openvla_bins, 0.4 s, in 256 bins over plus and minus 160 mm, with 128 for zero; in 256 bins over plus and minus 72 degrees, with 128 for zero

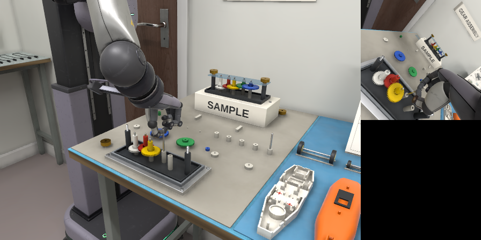R -33 32 592, 4 90 44, 60 -38 71, 0, tips 15 32 91, 16 45 92, 5 37 57, -9 35 50. Base. Camera 342, 0 -92 -40

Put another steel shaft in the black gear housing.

128 136 132 128 128 129 0 128 128 128 128 128 128 128 128 128 128 128 128 128 128 128
